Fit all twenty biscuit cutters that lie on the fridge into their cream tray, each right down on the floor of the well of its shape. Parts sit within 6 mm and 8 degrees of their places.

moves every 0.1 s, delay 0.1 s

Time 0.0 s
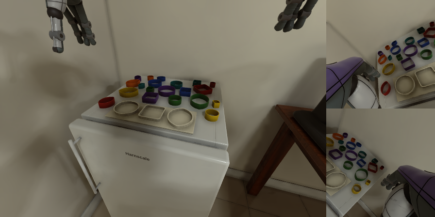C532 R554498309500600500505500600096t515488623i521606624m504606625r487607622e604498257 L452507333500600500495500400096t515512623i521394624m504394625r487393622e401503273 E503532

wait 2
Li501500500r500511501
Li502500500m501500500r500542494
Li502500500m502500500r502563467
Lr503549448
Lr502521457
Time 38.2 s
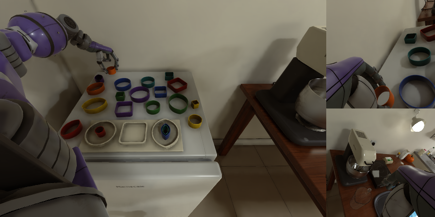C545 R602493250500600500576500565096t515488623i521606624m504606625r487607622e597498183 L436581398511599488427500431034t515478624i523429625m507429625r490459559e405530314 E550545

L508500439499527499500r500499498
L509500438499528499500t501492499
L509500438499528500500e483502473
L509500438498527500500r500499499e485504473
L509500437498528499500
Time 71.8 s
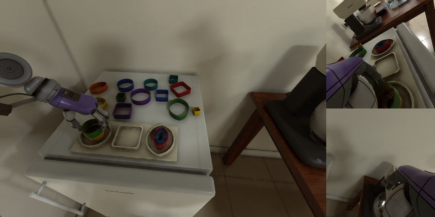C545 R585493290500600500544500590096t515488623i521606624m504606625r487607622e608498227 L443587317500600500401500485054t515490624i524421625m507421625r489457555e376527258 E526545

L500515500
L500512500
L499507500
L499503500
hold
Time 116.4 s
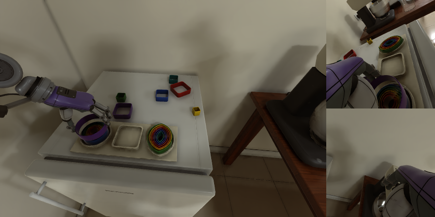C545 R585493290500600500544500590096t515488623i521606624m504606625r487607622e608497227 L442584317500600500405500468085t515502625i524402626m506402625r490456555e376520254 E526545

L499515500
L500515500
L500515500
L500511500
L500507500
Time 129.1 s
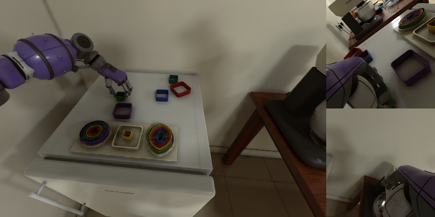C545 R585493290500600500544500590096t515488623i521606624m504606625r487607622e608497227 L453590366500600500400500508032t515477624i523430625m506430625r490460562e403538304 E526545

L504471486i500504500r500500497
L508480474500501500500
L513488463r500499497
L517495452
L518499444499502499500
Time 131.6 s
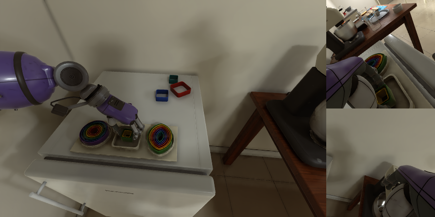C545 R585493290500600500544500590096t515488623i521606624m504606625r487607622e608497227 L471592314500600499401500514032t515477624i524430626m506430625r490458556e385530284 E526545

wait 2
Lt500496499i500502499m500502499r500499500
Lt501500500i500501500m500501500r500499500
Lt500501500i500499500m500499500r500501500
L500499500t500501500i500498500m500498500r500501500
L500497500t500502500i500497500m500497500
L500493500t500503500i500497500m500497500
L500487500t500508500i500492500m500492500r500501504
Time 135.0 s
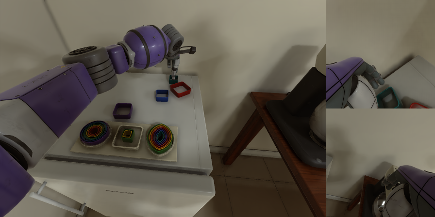C545 R585493290500600500544500590096t515488623i521606624m504606625r487607622e608498227 L513588402500600500487500401054t515487624i524419625m506419625r490460566e458539322 E526545

L500518500t500495500i500505500m500505500
L500516500t500496500i500505500m500505500
L500509500t500496500i500505500m500505500
L500504500t500499500i500501500m500501500
Lt500494499i499502499m500501499r500500499
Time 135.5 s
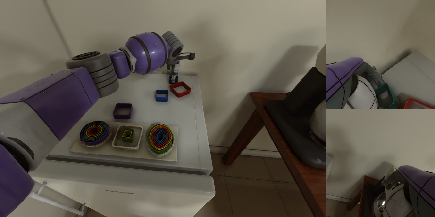C545 R585493290500600500544500590096t515488623i521606624m504606625r487607622e608498227 L514594402500600500487500401043t515483625i524425626m506425625r490460566e459542322 E526545

Lt501491499i499503499m500502499r500500497
L500499501m500503499
L499490501t501491499i500505500m500504500r500500497
L499480499r500500497
L497472494500503499500m500504499
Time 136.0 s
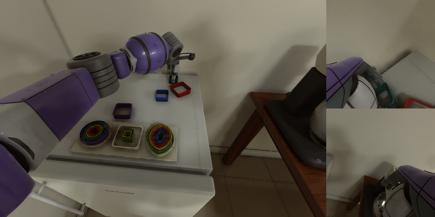C545 R585493290500600500544500590096t515488623i521606624m504606625r487607622e608498227 L513591402500600500487500401042t515482624i524425625m506425625r490460562e458540322 E526545

L494473486500507500500r500500497e474488502
L487479476500512500500e458491500
L482488464500518500500r500499497
L476496453499524500500
L473499445499529500500
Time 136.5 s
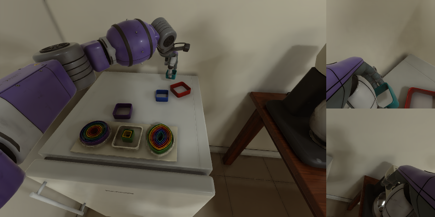C545 R585493290500600500544500590096t515488623i521606624m504606625r487607622e608498227 L507581390500600501466501406042t515482624i524425626m506425625r490459558e435538320 E526545

L472501441499530500500r500499499
L471501440498531500500e441496473
L471501440498531500500e449491472
L471500440498531500500r500499499
L471500440498531500500
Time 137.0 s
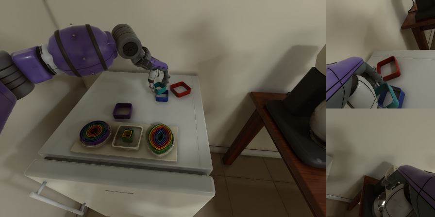C545 R585493290500600500544500590096t515488623i521606624m504606625r487607622e608498227 L492581359500600501422501437042t515482624i524425626m506425625r490458557e405536306 E526545

L471501440499531500500
L471501441499530500500
L471501441498531500500
L474502446498528500500
L478503454499524500500
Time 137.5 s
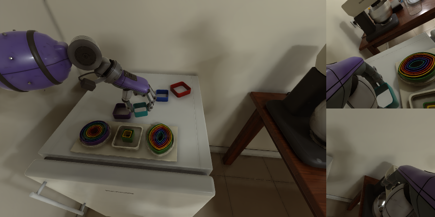C545 R585493290500600500544500590096t515488623i521606624m504606625r487607622e608498227 L477581328500600501401500487042t515482624i524425626m506425625r490457556e388531288 E526545

L483504465499519500500
L488505476498513500500
L494504488498506500500
L498502495499502500500
hold
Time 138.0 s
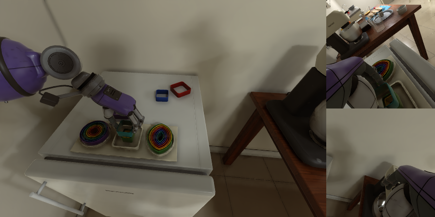C545 R585493290500600500544500590096t515488623i521606624m504606625r487607622e608498227 L471583314500600500401500511042t515482624i524425626m506425625r490457556e384528282 E526545

hold
L500503500
L500507500500499500500
L500511500
L500514499
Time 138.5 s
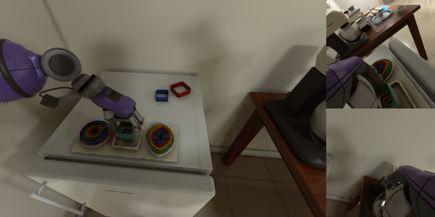C545 R585493290500600500544500590096t515488623i521606624m504606625r487607622e608498227 L471585314500600500401500511042t515482624i524425626m506425625r490457556e384528282 E526545

L500515499
L500514500
L500511501
L500507500
L500504500
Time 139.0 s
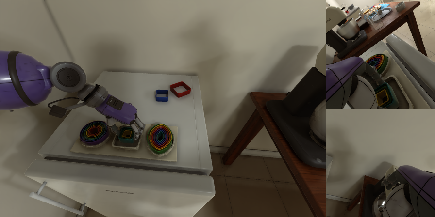C545 R585493290500600500544500590096t515488623i521606624m504606625r487607622e608498227 L471592314500600500401500511042t515482624i524425626m506425625r490457556e385529283 E526545

hold
L500501500
hold
Lt501494499i500503499m500503499
Lt500498500i500501500m500501500
L500500500t500501500i500499500m500499500
Lt500501500i500499500m500498500
Lt500502500i500498500m500498500
L500497500t500502500i500497500m500497500
L500493500t500505500i500493500m500495500r500501502
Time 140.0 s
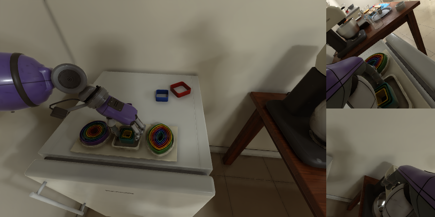C545 R585493290500600500544500590096t515488623i521606624m504606625r487607622e608498227 L471591314500600500401500511047t515485624i524423626m507422625r490457556e385529283 E526545

L500487500t500508500i500491500m500492500r500501505
L501483501m500493500r500501505
L503484505r500501506
L506490511500499500500r500501505
L511495522r500501504
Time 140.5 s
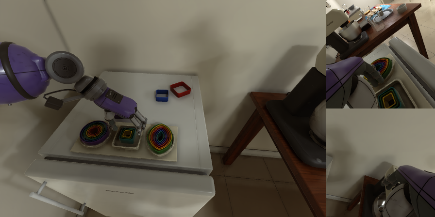C545 R585493290500600500544500590096t515488623i521606624m504606625r487607622e608498227 L472585316500600500401500510064t515493624i524414626m507414625r490459564e385529284 E526545

L516497532500499500500
L521498542e525514534
L524500549500499501500e532512538
L526500552500498501500e535510537
L527500552501498500500
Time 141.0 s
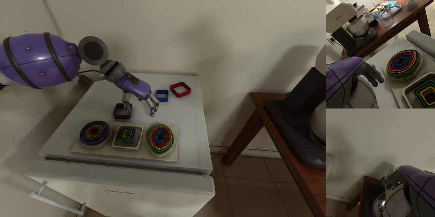C545 R585493290500600500544500590096t515488623i521606624m504606625r487607622e608498227 L483584338500600499400500508064t515493624i524414626m507414625r490460566e399536301 E526545

L527500553501498500500
L526501552
L524503547501499500500
L521506541501499500500
L515509531
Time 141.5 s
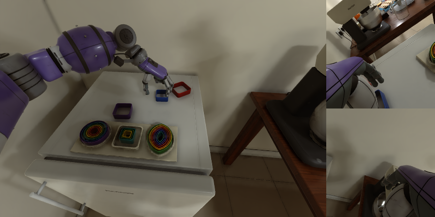C545 R585493290500600500544500590096t515488623i521606624m504606625r487607622e608498227 L496585363500600499400500506064t515493624i524414626m507414625r490460566e422540316 E526545

L510510521501499500500e521501508
L505508512
hold
hold
hold
